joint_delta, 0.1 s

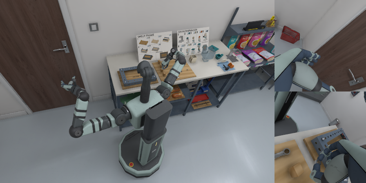R joints 157 51 -37 69 -64 -88 -77, 354 -500 928, -1 0 -100, 2 100 0, 4, tips 15 27 90, 16 49 91, 6 38 52, -8 35 47. L joints 158 83 79 125 85 21 61, 463 394 1182, 93 -38 -5, -34 -88 33, 81, tips 13 10 103, 18 -89 104, 3 -89 105, -11 -90 102. Torso joints 599. Base. Camera -492 493 2081, 50 -39 -77, -57 -82 4

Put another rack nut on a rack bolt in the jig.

R501499498501499501500496t501506498i501495497m500500501r500500501 L501500501501501499500500 B516516560
